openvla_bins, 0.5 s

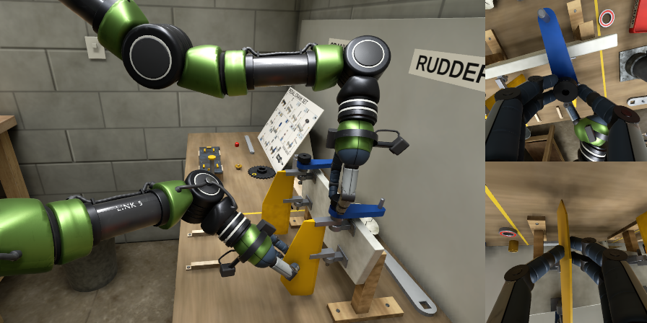R 97 205 583, 67 50 55, -37 -42 83, 1, tips 0 -9 145, 12 10 147, -12 8 147. L 180 69 533, -2 88 47, -21 46 -87, 24, tips 0 22 146, 12 -18 146, -12 -18 146. Base. Camera 539, 3 -90 -43

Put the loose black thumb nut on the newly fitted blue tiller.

128 128 128 128 128 128 0 128 128 128 128 128 128 128 128 128 127 126 131 129 109 118 91 128 142 129 128 113 129 128 113 129 128 128 128
